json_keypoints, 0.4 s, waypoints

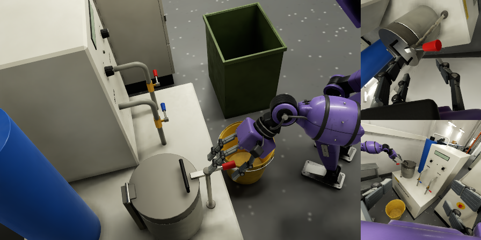R 558 -119 1166, 4 95 -31, 100 -3 5, 128. L 270 690 817, 40 58 -71, -75 -24 -62, 78. Camera 39 1101 1701, 40 -45 -80, -83 -54 -12
{"right": {"points": [552.9, -232.7, 1204.1, 484.2, -116.8, 1162.6, 631.8, -120.9, 1170.2]}, "left": {"points": [221.8, 620.8, 902.4, 233.0, 678.4, 786.7, 306.6, 702.3, 847.7]}}

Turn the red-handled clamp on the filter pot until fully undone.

{"right": {"points": [552.7, -233.0, 1204.0, 484.0, -117.1, 1162.6, 631.7, -121.2, 1170.2]}, "left": {"points": [227.2, 618.9, 898.8, 238.8, 676.4, 783.1, 312.0, 700.5, 844.3]}}
